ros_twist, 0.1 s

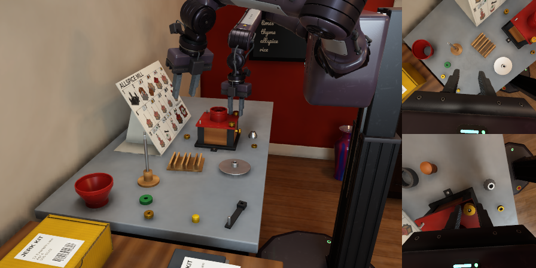R 377 -119 106, -1 0 -100, -95 31 1, 33. L 478 295 303, 24 -19 -95, -73 -68 -5, 40. Base. Camera 252 1127 553, 19 -90 -40, -98 -21 -1

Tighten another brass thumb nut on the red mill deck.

right_twist: {linear: {x: 0.005, y: 0.000, z: 0.004}, angular: {x: 0.04, y: 0.00, z: 2.22}}
right_gripper: {position: 0.033}
left_twist: {linear: {x: 0.000, y: 0.000, z: 0.000}, angular: {x: 0.00, y: 0.00, z: 0.00}}
left_gripper: {position: 0.040}
cmd_vel: {linear: {x: 0.000, y: 0.000}, angular: {z: 0.00}}
